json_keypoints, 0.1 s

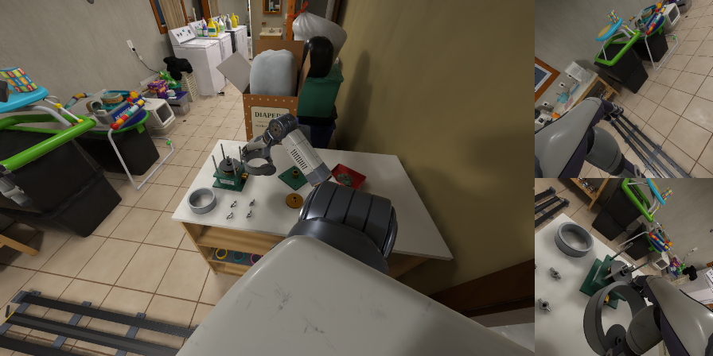R 428 -539 171, 2 -16 -99, 99 15 0, 96, tips 16 -16 121, 21 113 120, 4 111 124, -13 106 121, -28 103 103. L 625 -6 405, 0 0 -100, -100 0 0, 96, tips 15 12 123, 21 -106 124, 4 -106 125, -13 -107 122, -28 -104 102. Base. Head -58 46. Camera 93 -69 660, 37 -59 -72, -85 -52 0
{"right": {"points": [425.0, -519.7, 289.7, 370.6, -547.7, 171.3, 485.3, -530.6, 171.4], "thumb": [16.0, -15.6, 121.4], "index": [21.2, 113.3, 119.6], "middle": [3.8, 110.9, 124.4], "ring": [-12.7, 105.9, 121.1], "little": [-28.4, 102.7, 103.0]}, "left": {"points": [625.4, -5.7, 525.0, 567.3, -5.6, 405.0, 683.3, -5.6, 404.9], "thumb": [15.1, 12.0, 123.1], "index": [21.1, -105.7, 124.2], "middle": [4.0, -106.2, 125.3], "ring": [-12.5, -106.9, 121.5], "little": [-28.1, -104.4, 102.2]}, "base": [0.0, 0.0, 0.000], "head": [-1.020, 0.798]}

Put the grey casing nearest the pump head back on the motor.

{"right": {"points": [440.1, -517.2, 331.1, 386.4, -546.2, 212.7, 500.2, -525.8, 212.5], "thumb": [11.1, 3.1, 123.9], "index": [20.5, 94.8, 125.5], "middle": [3.8, 93.3, 126.9], "ring": [-11.8, 99.4, 122.7]}, "left": {"points": [625.1, -5.2, 525.1, 567.0, -5.3, 405.1, 683.0, -5.2, 405.1]}, "base": [-0.1, 0.0, 0.000]}
